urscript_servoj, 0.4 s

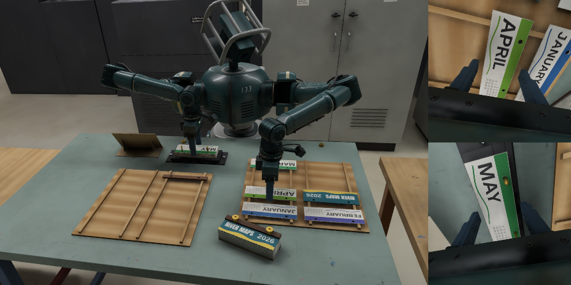R joints 127 39 -107 132 -64 77 -5, 297 -113 49, 0 1 -100, 100 1 0, 70. L joints 117 35 -115 91 -68 81 -41, 497 176 33, 0 -1 -100, 100 -1 0, 70. Torso joints 250. Base. Camera 1318 209 696, -84 -21 -51, -20 98 -7
servoj([2.2116, 0.6762, -1.8589, 2.2974, -1.1117, 1.3494, -0.0786]) # right
rq_move(93) # right
servoj([2.0480, 0.6110, -2.0124, 1.5916, -1.1802, 1.4124, -0.7143]) # left
rq_move(93) # left
set_torso([0.250])
set_base([0.000, 0.000, 0.0000])

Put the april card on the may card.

servoj([2.2500, 0.6915, -1.8090, 2.2521, -1.0375, 1.4173, -0.1197]) # right
servoj([2.0295, 0.6131, -2.0187, 1.5990, -1.1959, 1.3926, -0.7094]) # left
rq_move(141) # left
set_base([0.000, 0.000, 0.0001])
